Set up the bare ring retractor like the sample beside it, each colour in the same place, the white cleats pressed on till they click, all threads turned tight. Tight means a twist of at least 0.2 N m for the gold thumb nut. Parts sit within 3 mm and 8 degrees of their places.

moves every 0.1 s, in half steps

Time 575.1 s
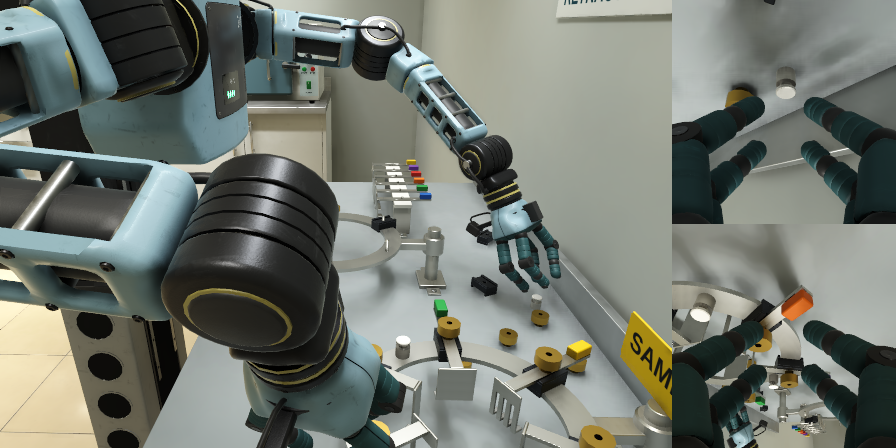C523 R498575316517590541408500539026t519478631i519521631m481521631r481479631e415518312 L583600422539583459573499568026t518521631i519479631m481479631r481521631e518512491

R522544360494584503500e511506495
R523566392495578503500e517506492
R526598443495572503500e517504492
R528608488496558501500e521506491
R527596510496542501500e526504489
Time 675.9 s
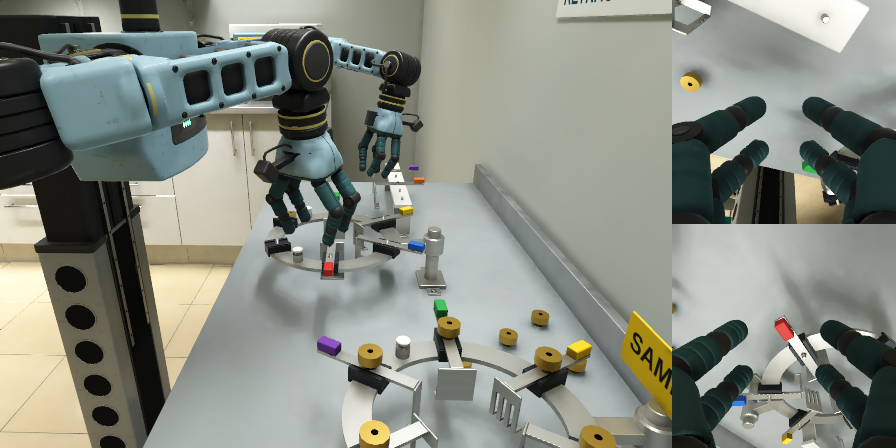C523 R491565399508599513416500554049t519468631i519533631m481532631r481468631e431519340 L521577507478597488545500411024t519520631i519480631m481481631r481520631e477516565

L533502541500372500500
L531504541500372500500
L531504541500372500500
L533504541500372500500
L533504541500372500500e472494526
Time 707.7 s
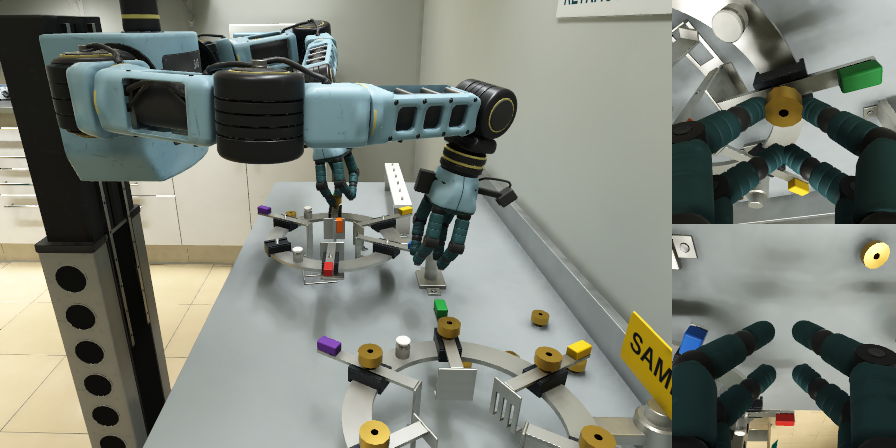C523 R533581406476597499502500400011t518486631i519513631m481514631r481486631e478523372 L502581473523597491537500593018t518517630i519482630m481495626r481505626e484511552

R508502501500520502500t500494500i500507500m500506500r500494500
R522506501501546504500t500488500i500513500m500512500r500488500
R536512501503580508500
R544516500505606511500 L498502502498500500500
R544518500505622511500i500503500
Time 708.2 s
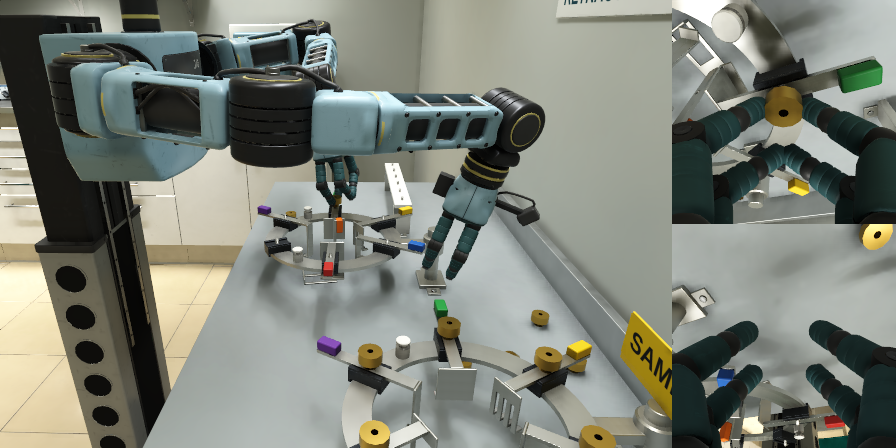C523 R540583407473595514454500411035t519475631i519526631m481525631r481475631e480525377 L502581473523597491537500593018t518517630i519482630m481495626r481505626e484511552

R542516500507630511500
R540516500511632508500
R538516501513632506500
R536516501514634504500
R536514501514634500500
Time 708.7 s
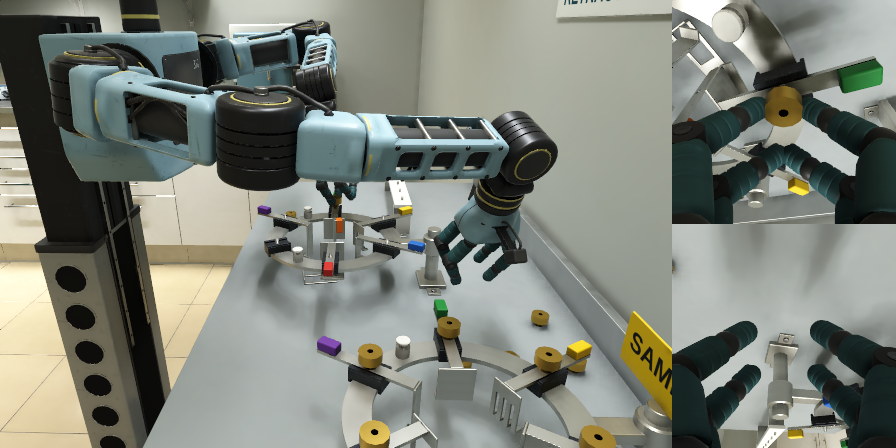C523 R550587407496592539400500491035t519474631i519526631m481526631r481474631e477529373 L502581473523597490537501593018t518517630i519482630m481495626r481505626e484512552

R534514503515634496500
R534512503515632494500
R534514505516632490500e464492455
R537514507514632488500
R539516511510632485500
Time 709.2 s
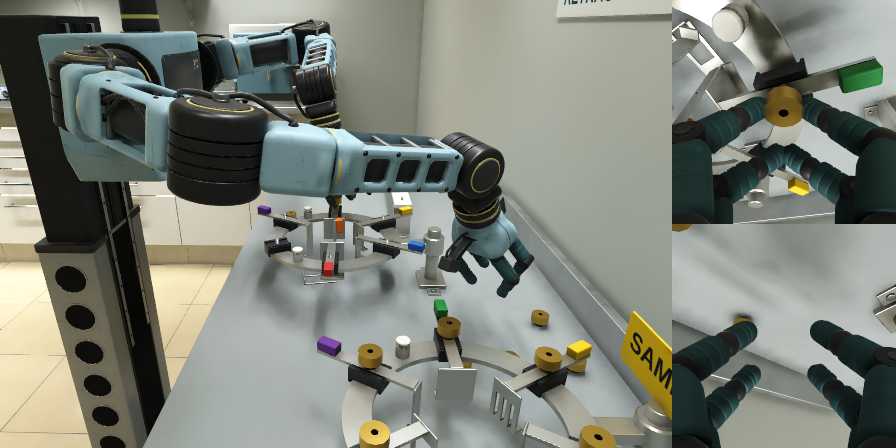C523 R560591407539587529440501580035t519474631i519526631m481526631r481474631e469529361 L502581473523597490537501593018t518517630i519482630m481495626r481505626e484512552

R546518515508628485500
R565526515506608485500
R583534514502582488500
R581540509499548492500
R566538507
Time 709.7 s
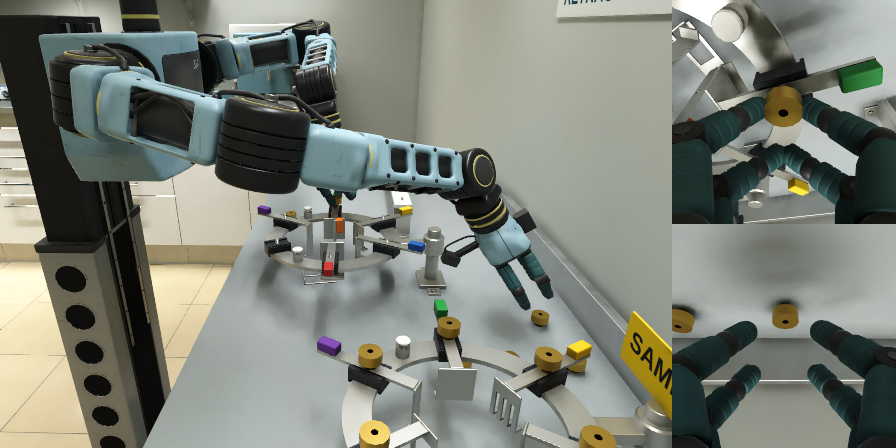C523 R575598409555584499502500600035t519474631i519526631m481526631r481474631e478531374 L502581473523597490537501593018t518517630i519482630m481495626r481505626e484512552

R538526503
R516512502
hold
hold
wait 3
R500498502
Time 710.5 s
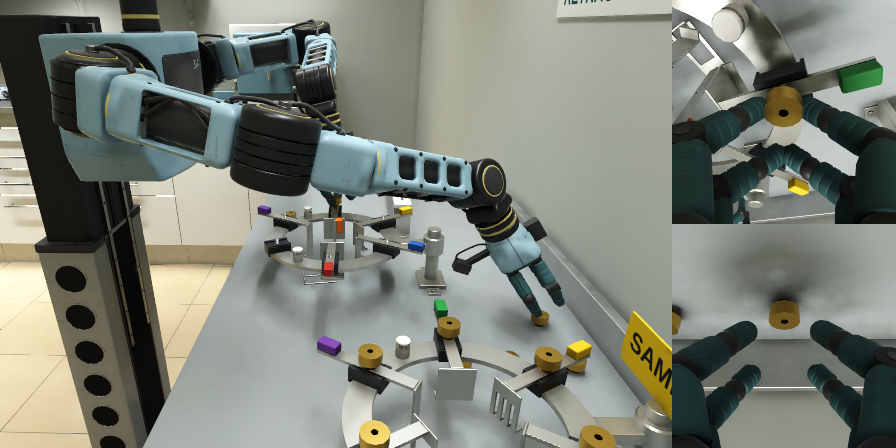C523 R579601409556583498503500600035t519474631i519526631m481526631r481474631e481534380 L502581473523597490537501593018t518517630i519482630m481495626r481505626e484512552

Li499534482
hold
hold
R498496502500492500500
R500498500500484500500
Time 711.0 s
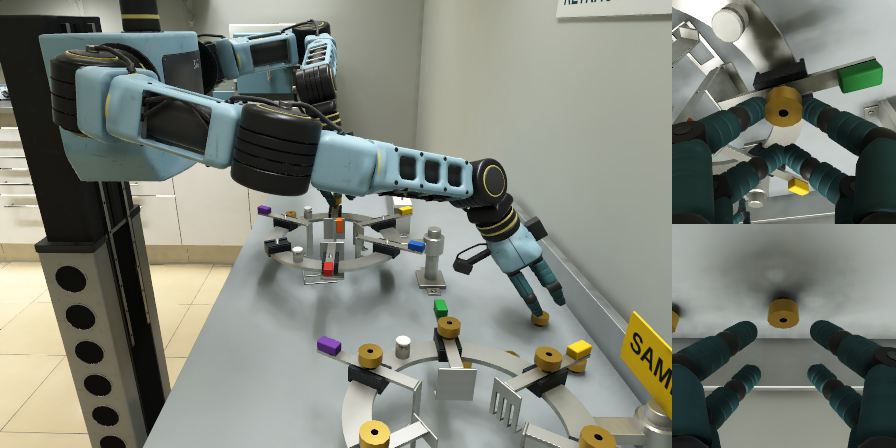C523 R579600410556583500500500600035t519474631i519526631m481526631r481474631e481534380 L502581473523597490537501593018t518517630i519482630m481495626r481505626e484512552

R504504499500476500500
R510514499500472500500
R514522500500474500500
R516526502500482498500
R516524504500490498500
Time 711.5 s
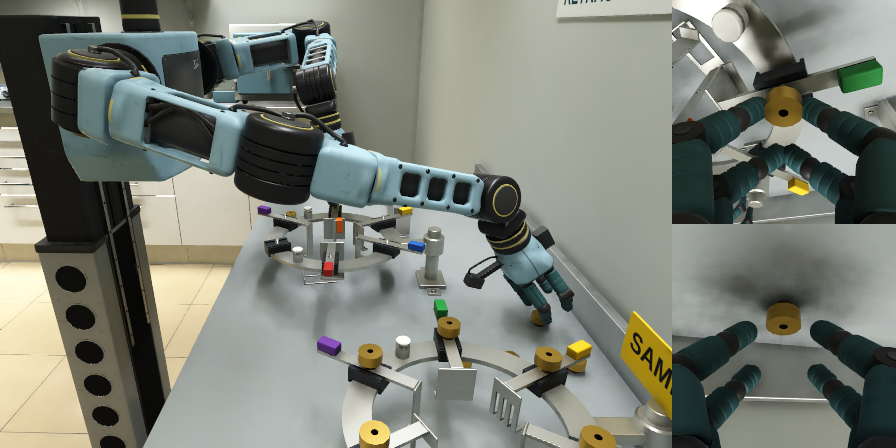C523 R582604410555583509483500599035t519474631i519526631m481526631r481474631e481537383 L502581473523597490537501593018t518517630i519482630m481495626r481505626e484512552

R514520504t500506500i500494500m500493500r500506500
R508514503t500504500i500497499m500496499r500504499
R504510503500500500500t500509498i500486496m500485496r500515496
R500504502t500505500i500496500m500495500r500505500
Ri500497501m500497501r500503501
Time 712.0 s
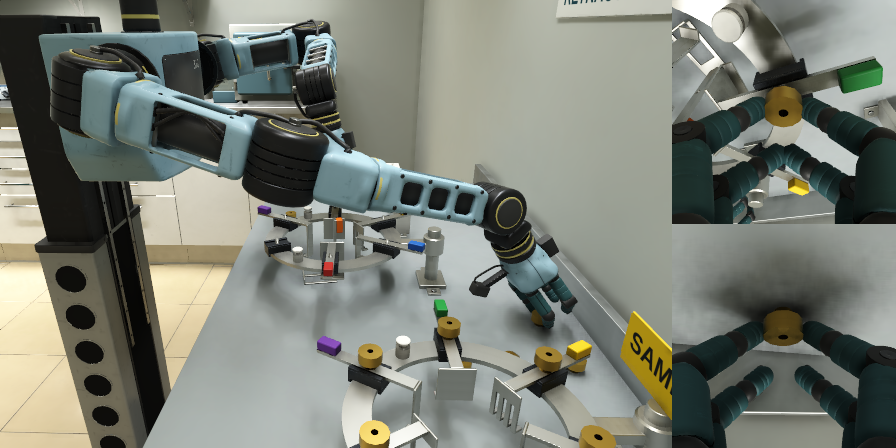C523 R585607410555583510482500598023t518481631i519520630m481516630r481484630e482540388 L502581473523597490537501593018t518517630i519482630m481495626r481505626e484512552

Rt500498501i500503502m500499502r500501502 Li499534481
Rt500501500i500498500m500499500r500501500 Li499534481
Rt500510496i500484494m500485494r500514494 Li499534481
Rt500520492i500471487m500473486r500526487 Li499534481
Rt500523489i500466482m500470482r500530483 Li499534481
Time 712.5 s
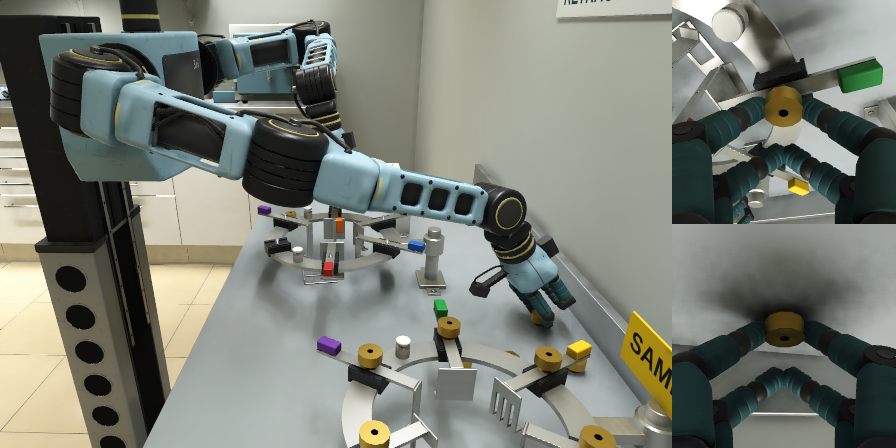C523 R585607410555583510482500598019t519483630i519518631m481505627r481494627e482540388 L502581473523597490537501593018t518517630i519482630m481495626r481505626e484512552

Rm500479487r500521487 Li499534481
Rt500522490m500479487r500521487 Li499534481
Ri500466482 Li499534481
Li499534481
Li499534481
Li499534481
Li499534481
Li499534481
Li499534481
Li499534481
R494496501 Li499534481
Li499534481
Li499534481
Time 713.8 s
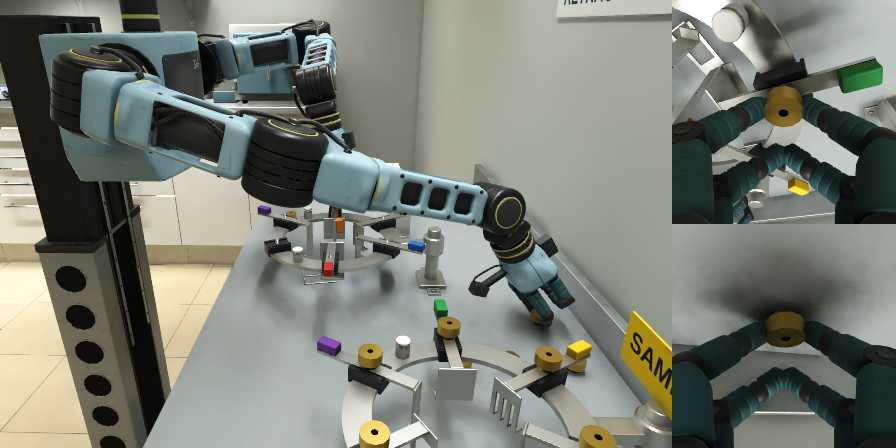C523 R584607410555583510482500598018t519484630i519518631m481505627r481495627e482540388 L502581473523597490537501593018t518517630i519482630m481495626r481505626e484512552

Li499534481
R498498500 Li498534481
R490490501 Li498534481
R476474501 Li498534481
R449454501500492500500 Li498534482
R419438505500476500500 Li498534481
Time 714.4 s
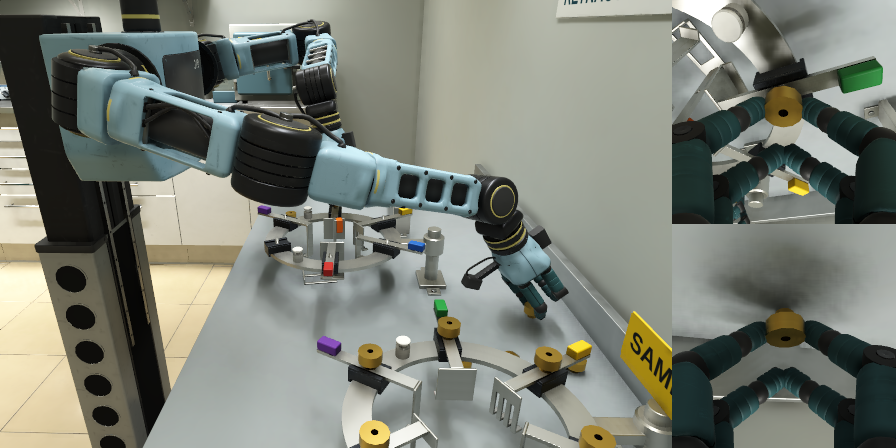C523 R580602410555583511479500598018t519484630i519518631m481505627r481495627e480537381 L502581473523597490537501593018t518517630i519482630m481495626r481505626e484512552

R394428509500458500500e445454385 Li498534481
R381424514500446502500 Li498534481
R374426517500436502500 Li498534481
R372428519502428502500 Li498534481
R372432519502422502500 Li498534481
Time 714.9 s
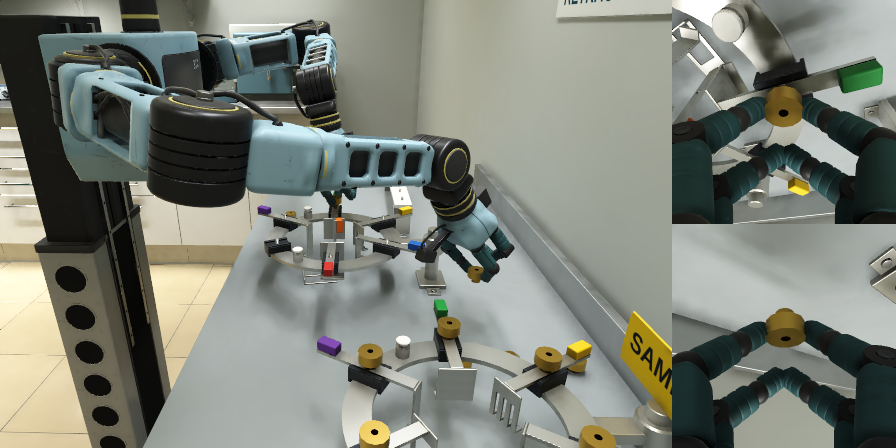C523 R554587413546583533440501580018t519484630i519519631m481505627r481495627e466528358 L502581473523597490537501593018t518517630i519482630m481495626r481505626e484512552

R370436518502418502500t500521491i500466481 Li498534481
R368444520500418502500 Li498534481
R364452521500418502500 Li498534481
R361462523502420502500 Li498534481
R360472523502422502500 Li498534481
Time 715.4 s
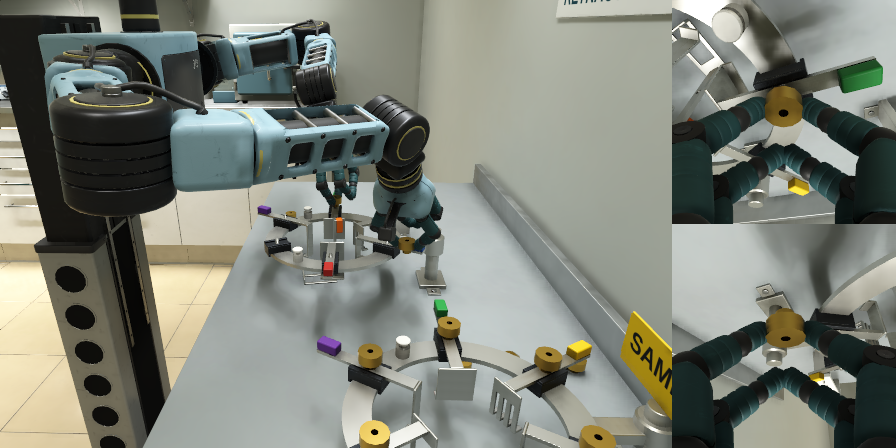C523 R524576418519583552406501533018t519484630i519518631m481505627r481495627e451526347 L502581473523597490537501593018t518517630i519482630m481495626r481505626e484512552

R360480523502428502500 Li498534481
R361486523502434502500 Li498534481
R376492521500446502500 Li498534481
R401502516500462502500 Li498534481
R434506513500478502500 Li498534481
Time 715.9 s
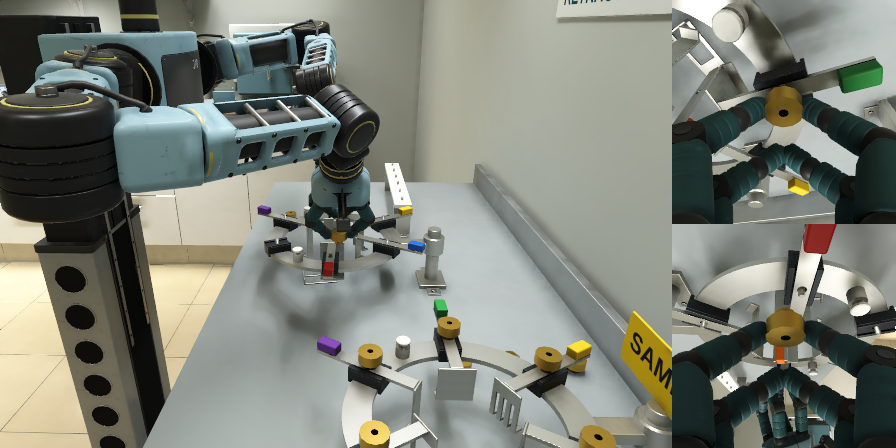C523 R498574422497583556400501494018t519484630i519518631m481505627r481495627e441526342 L502581473523597490537501593018t518517630i519482630m481495626r481505626e484512552

R465504507502488502500 Li498534481
Li498534481
R496500501 Li498534481
Li498534481
Li498534481
Li498534481
Li498534481
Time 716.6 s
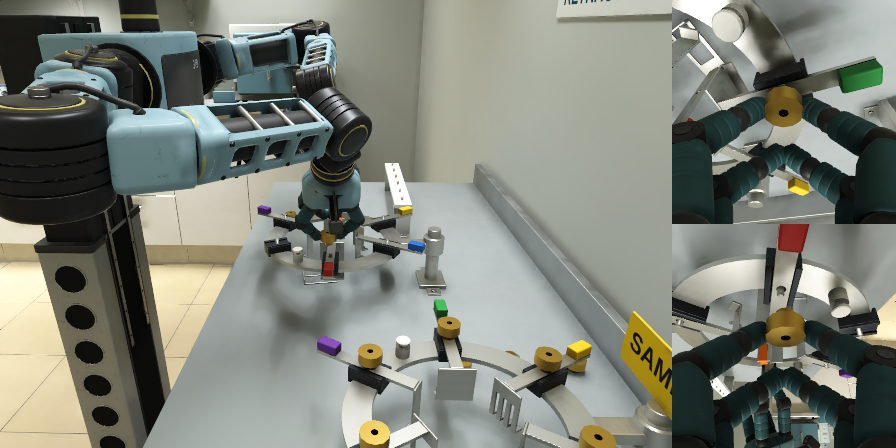C523 R495575422494583556400500490018t519484630i519518631m481505627r481495627e440526342 L502581473523597490537501593018t518517630i519482630m481495626r481505626e484512552

R500500502 Li498534481
Li498534481
Li498534481
Li498534481
Li498534481
Li498534481
R498500502 Li498534481
R499502504498500500500t500520491i500465480 Li498534481
R499506504496500499500e508494501 Li498534481
R501510504496500501500 Li498534481
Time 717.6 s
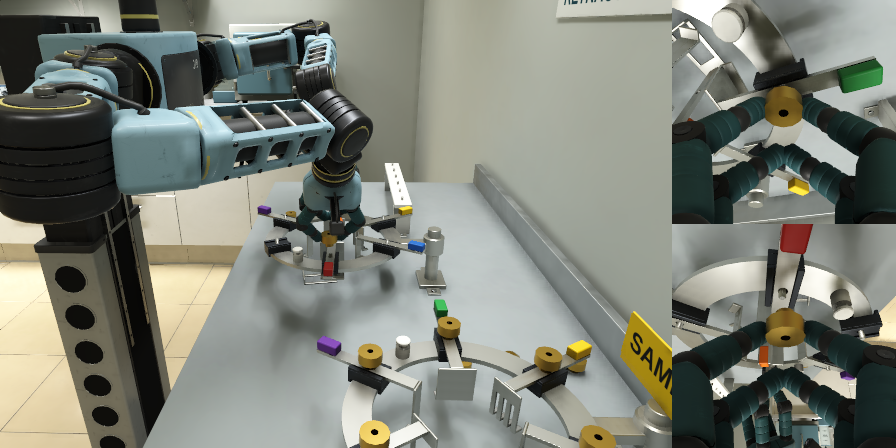C523 R496576422494583555400500490018t519484630i519518631m481505627r481495627e441526342 L502581473523597490537501593018t518517630i519482630m481495626r481505626e484512552

R502510502496500501500 Li498534481
R502510502496500501500 Li498534481
R500510502494500501500 Li498534481
R498510502 Li498534481
R498510502 Li498534481
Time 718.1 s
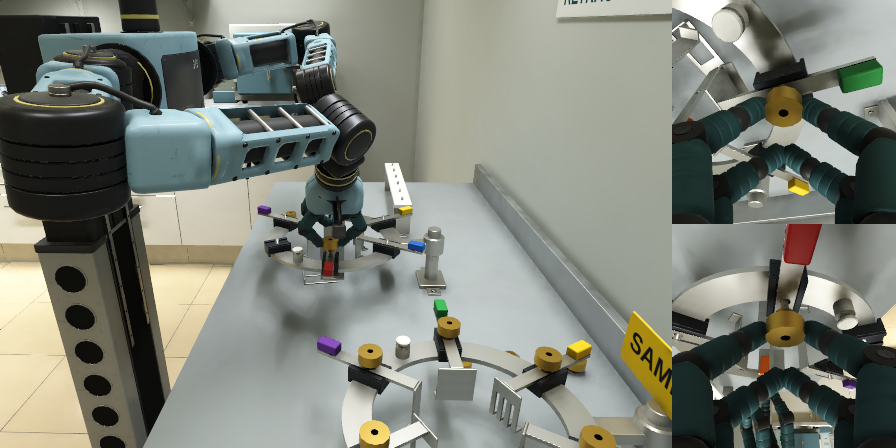C523 R496579423493585552400498490018t519484630i519518631m481505627r481495627e443526343 L502581473523597490537501593018t518517630i519482630m481495626r481505626e484512552

R498512502 Li498534481
R498512502 Li498534481
Li498534481
Li498534481
Li498534481
Li498534481
Li498534481
Rt500516494i500473487m500484491r500516491 Li498534481
Rt500505498i500490496m500494497r500506497 Li498534481
R500500502t500499500i500501500m500501500r500499500 Li498534481
Rt500497500i500503500m500503500r500497500 Li498534481
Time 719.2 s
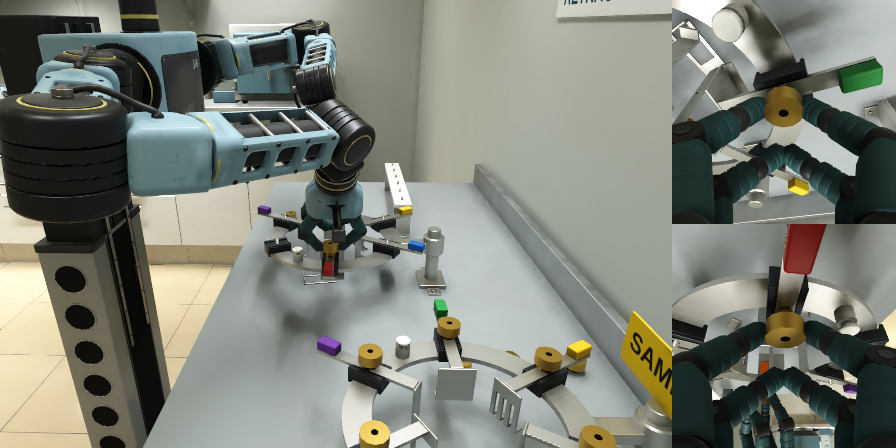C523 R496580423493585552400498490021t518483630i519519631m481506627r481493627e443526343 L502581473523597490537501593018t518517630i519482630m481495626r481505626e484512552

R497498504496500499500t500495500i500505500m500505500r500495500 Li498534481
R495500507475500494500t500492500i500507500m500513502r500488502 Li498534481
R492500511453492489500t500495501m500514503r500486503 Li498534481
R491498509456454486500i500501500m500513503r500488503 Li498534481
R490494503471410488500r500492502 Li498534481
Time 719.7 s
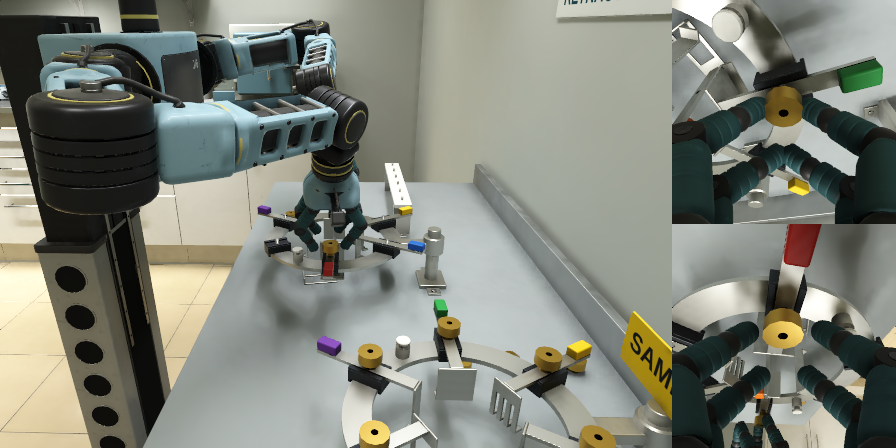C523 R495581423494594534402500482035t518475631i519527631m481520630r481480630e450525346 L502581473523597490537501593018t518517630i519482630m481495626r481505626e484512552

R486496496487378494500m500505501 Li498534481
R485496492494364497500r500497501e556494536 Li498534482
R487498490496362497500 Li498534481
R489498488496362497500 Li498534481
R492500487496362497500 Li498534481
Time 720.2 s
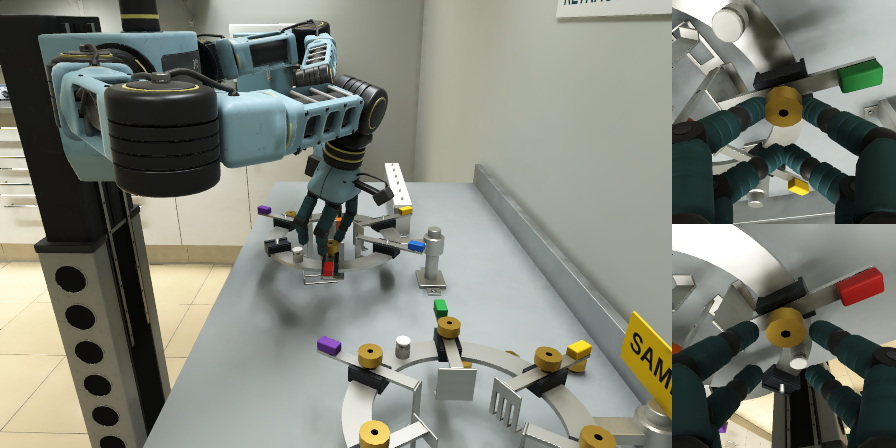C523 R493580421476596511460500408033t518475631i519525631m481524631r481475631e461524353 L502581473523597490537501593018t518517630i519482630m481495626r481505626e484512552

R494500485499360496500 Li498534481
R498500486501360496500 Li498534481
R502500484501362496500e522490519 Li498534481
R506500487500362498500 Li498534481
R510498487500362500500 Li497534481
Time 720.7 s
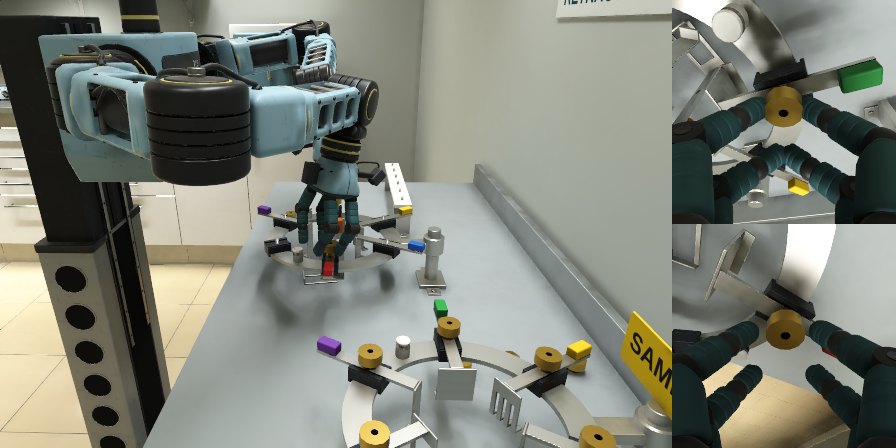C523 R493580417481597485560499420033t518475631i519525631m481524631r481475631e467523358 L502581473523597490537501593018t518517630i519482630m481495626r481505626e484512552

R511498491500362500500 Li497534481
R513498494498362500500t500505500i500495500m500495500r500505500 Li497534481
R514502498498362500500i500490500m500491500e497490495 Li497534481
R514504500498368502500t500505500i500496500m500496500r500505500 Li497534481
R510504501500408502500t500505500i500496500m500496500r500505500 Li497534481
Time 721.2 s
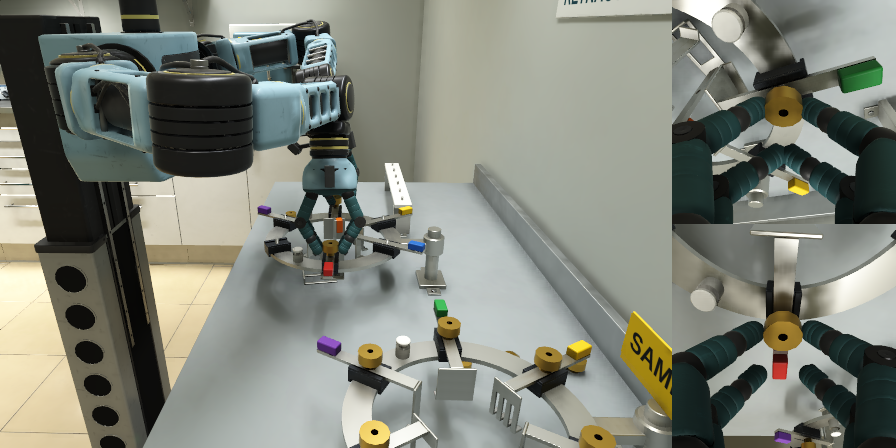C523 R497581415503597475599499511023t518480631i519519631m481519631r481480631e467522358 L502581473523597490537501593018t518517630i519482630m481495626r481505626e484512552

R504502503500452500500t500499500i500501500m500497500r500505500 Li497534481
Rt500506498i500490497m500491497r500510497 Li497534481
Rt500520491i500469485m500472486r500528486 Li497534481
Rt500532482i500455469m500459470r500540470 Li497534481
R498498500500508500500t500534479i500454463m500463469r500536469 L496502499500508500500t500475488i498539476m500523484r500476484
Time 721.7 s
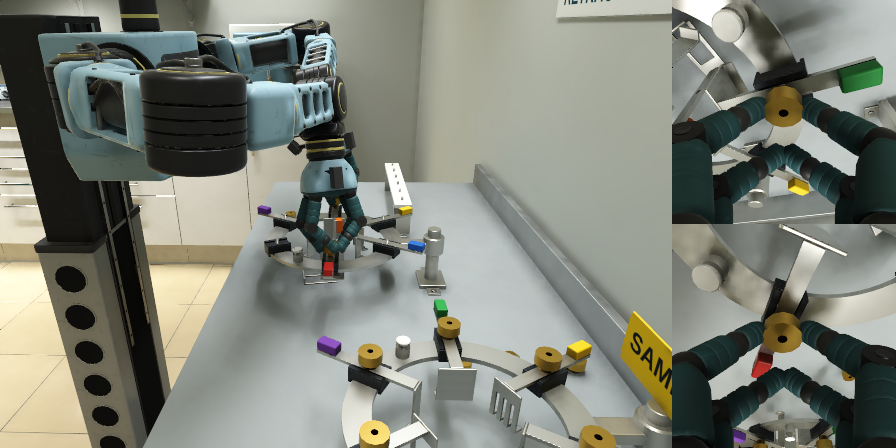C523 R498581415508597477595500532019t518482630i519517631m481505626r481495626e466522357 L502581473523597490537501593018t518517630i519482630m481495626r481505626e484511552

R494498499500542500500t500535479i500453462m500467471r500533471 L492502497500548500500t500469482i498546465m500531474r500468475
R488498500500582500500t500534480m500467472r500533472 L491502493500596500500t500468480i498547463m500533472r500467473
R486498502500610500500 L487502490500628500500i498547463e488508529
R483498504500622500500 L483502492500642498500i498547462r500468472
R483498506500624500500e504504503 L480502495498644498500i498547463
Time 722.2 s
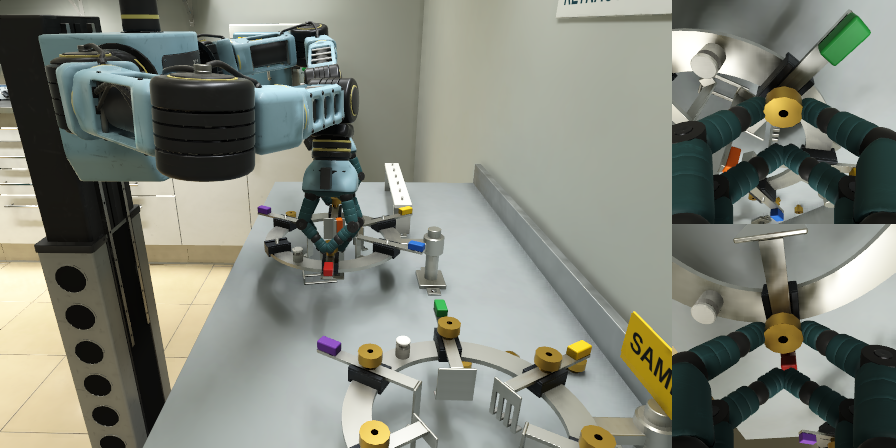C523 R495581415494597476597500475018t518483630i519517630m481504626r481495626e467523359 L500581470512597479586500551018t518516630i519483630m481495626r481504626e482513556

R484498510500624500500 L480502497498646500500i498547463
R486498512500624500500 L480502501498646500500i498547463
R488498514500624498500 L481502505498646500500i498547462
R490498517500624498500 L482502510498646500500i498547462
R492498517500624500500 L484500512500646500500i498547462
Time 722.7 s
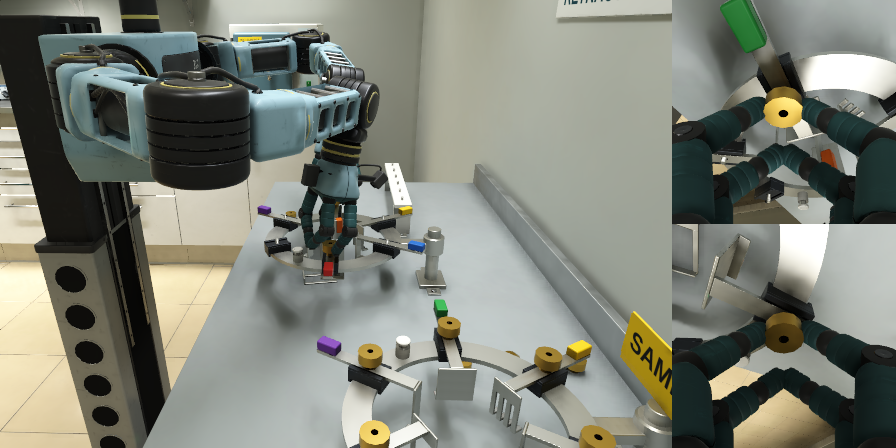C523 R493581418478597491537499407018t518483630i519517631m481504626r481495626e466525357 L496581470486597480585501447018t518516629i519483630m481495626r481504626e483518555

R496498518502624500500e478498481 L488502514498646500500i498547462
R497498520502624500500 L490502517498646500500t501468481i498547462e519506454
R501498518502622498500 L493500519498646500500i498547462
R503498519502622500500 L497502520500646500500i498547462
R506498517500624500500 L501502518500646500500i498547462
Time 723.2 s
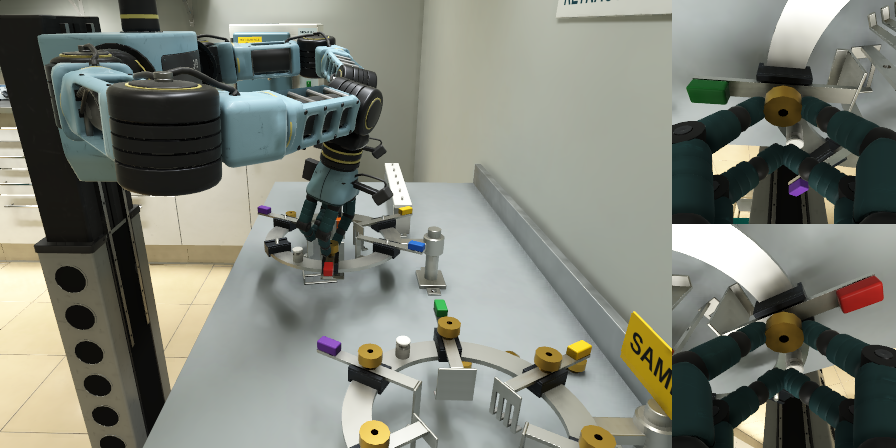C523 R493581421480597512447500415018t518483630i519517631m481504626r481495626e460524352 L494581474475597503491501400017t520516629i519482630m481495626r481504626e487519546

R508498515500624500500 L506502517500646500500i498547462
R510498514500624498500 L510502516500646500500i498547462
R512498512502622498500 L512500514500646500500i498547462e506490475
R513498508502622498500 L513500510500646500500i498547462e503484480
R513498506502624498500 L515502506500646502500i498547462
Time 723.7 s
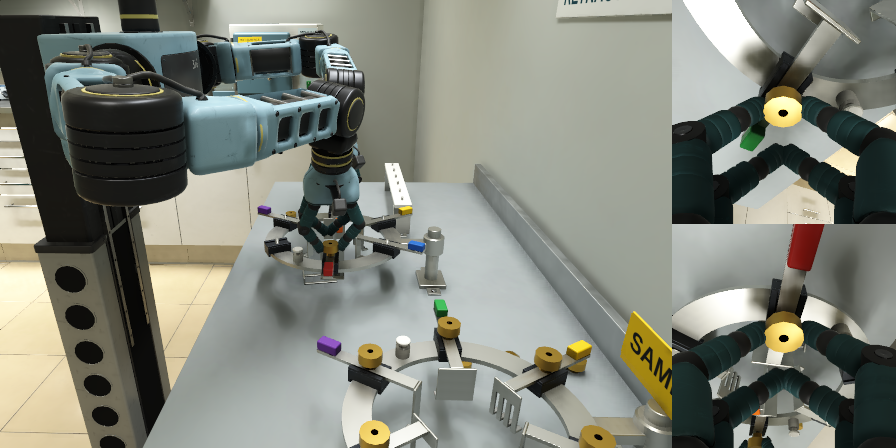C523 R496581423498597523400500493018t519483630i519517631m481504626r481495626e453524348 L496581478491597523408501462018t520516629i519482630m481495626r481504626e489517540

R514498502500624498500 L516502502500646502500t499469482i498547462
R512498500500624498500 L514500498500646500500i498547462
R512498498500624498500e504492501 L513500494500646500500i498547462
R511498495500624498500t500526487i500461474m500474481r500526481 L511502491500648500500t500475488i498539475m500527481r500474481
R509498493500624498500t500509497i500485494m500490495r500510495 L510502487500648500500t500491497i499515494m500510495r500490495
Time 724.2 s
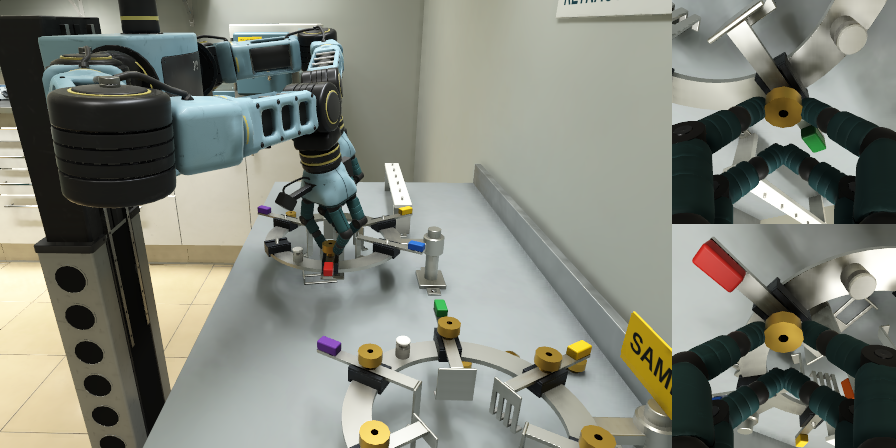C523 R499581422518597515436500577018t519483630i519517630m481504626r481495626e452524347 L500581477516597519424500565018t519517630i519483630m481495626r481505626e488515542

R505498493498616498500t500499500i500501500m500501500r500499500 L506500487500638500500t500501500i500499500m500499500r500501500
R505498495498582498500t500497500i500504500m500503500r500497500 L503500490500598500500t500503500i500497500m500497500r500503500
Rt500497500i500506500m500505500r500496500 Lt501504500i500495500m500496500r500504500
R500500500500514498500t500494500i500507500m500512502r500488502 Lt500507500i500494500m500488502r500512502
Rt500494500m500514503r500486503 Lt500507500i500494500m500486503r500514503
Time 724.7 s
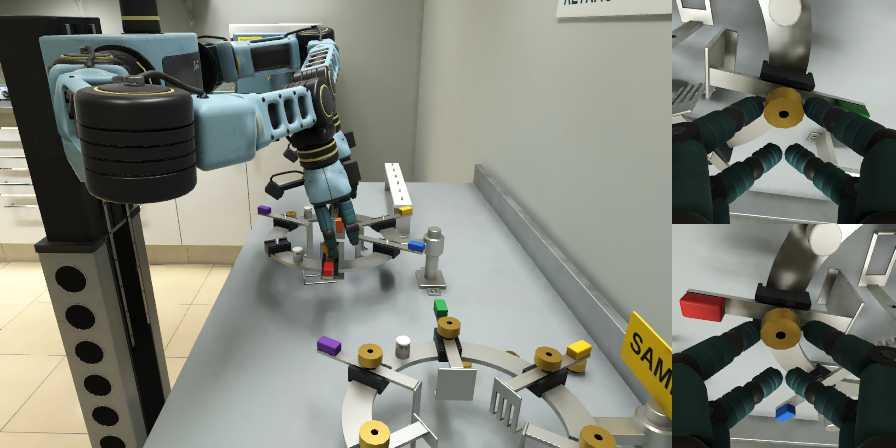C523 R501581420524597503485500599029t519477630i519522631m481510627r481489627e455525349 L502581475524597505478500598029t519522630i519477631m481489627r481510627e486515547

Rt500497501m500513504r500487504 Lt500503501i500497501m500487504r500513504
R498498502498494500500t500500501m500509503 L498500502500492500500t500500501m500491502r500509503
R495496505498460500500r500495502 L497496508500452500500i500501500
R493494509500422500500t500501500m500503501 L494494511500406500500i500501500r500503501e508492469
R490494511500394500500r500498500 L490492515500374500500e509494463
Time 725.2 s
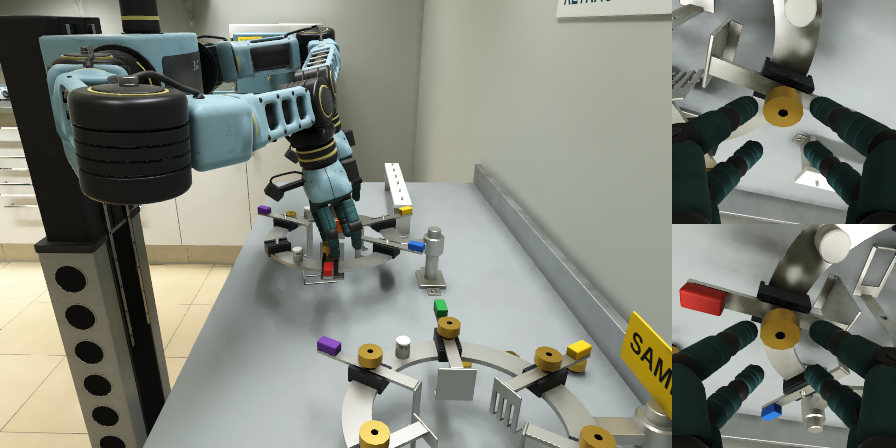C523 R500581421523597508466501594035t519474631i519525631m481524631r481476631e454524348 L502581476522597510455500589034t519525631i519475631m481476631r481524631e487514545

R490496511500384500500 L486496512502360500500e511504467
R488496511500382500500 L482498510500358500500r500501500e508510473
R486498510500382500500 L483500508500356500500
R485500508500382500500 L481500505500356500500
R485498506500380500500 L480498501500356500500
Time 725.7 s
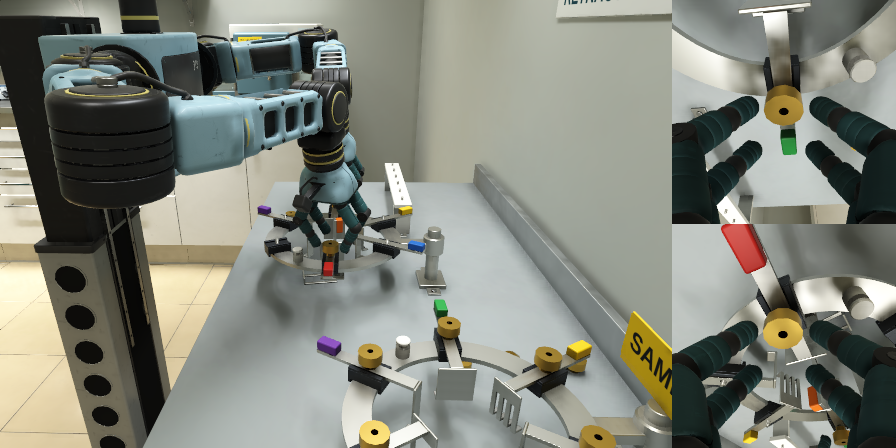C523 R497581423508597522406500533034t519475631i519525631m481524631r481475631e451525347 L498581478501597524400500503034t519525631i519475631m481476631r481525631e488516540

R483498504500380500500e521494511 L480498497500358500500
R484498502500380500500e526494516 L483500494500358500500
R484498500500382500500 L485500492500358500500
R484500496500382500500 L488500488500356500500
R485500494500382500500 L492498487500356500500
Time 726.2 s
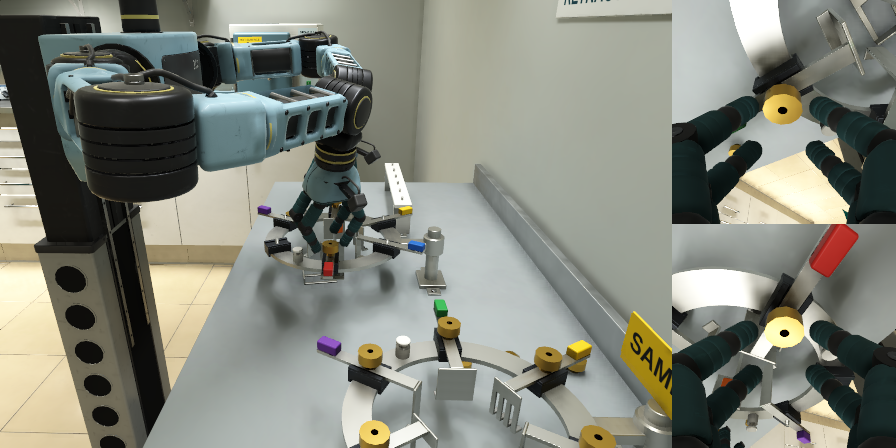C523 R494581423487597520415500447034t519475631i519525631m481524631r481475631e456524350 L494581476479597512450500413034t519525631i519475631m481476631r481525631e488518543

R487500490500380500500 L494498485500356500500
R489498488500380500500 L498498486500358500500e486496540
R491498489498382500500 L502500484500358500500e484490542
R496498487498382500500 L506500487500356500500
R498500488498382500500e529494524 L508500487500356500500
